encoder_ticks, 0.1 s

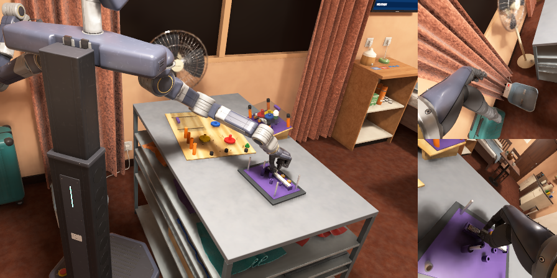R joints 33 56 86 75 -18 -67 -73, 286 -690 53, 1 -7 -100, 71 -71 5, 1, tips 16 34 125, 16 55 126, 6 45 63, -10 43 56, -22 41 51. L joints 93 67 -43 99 75 -100 -10, 367 495 325, 0 0 -100, -100 0 0, 96, tips 15 12 123, 21 -106 124, 4 -106 125, -13 -107 122, -28 -104 102. Torso joints 660. Base. Camera -1013 -669 924, 84 19 -52, 28 -96 10
2420,2683,3027,2898,1838,1285,1215,1,16,34,125,16,55,126,6,45,63,-10,43,56,-22,41,51,3104,2809,1557,3179,2898,907,1939,96,15,12,123,21,-106,124,4,-106,125,-13,-107,122,-28,-104,102,660,0,0,2048

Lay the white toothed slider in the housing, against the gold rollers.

2420,2683,3027,2898,1838,1286,1215,6,16,31,125,15,58,126,6,45,62,-11,43,55,-21,40,52,3104,2809,1557,3179,2898,907,1939,96,15,12,123,21,-106,124,4,-106,125,-13,-107,122,-28,-104,102,660,0,0,2048
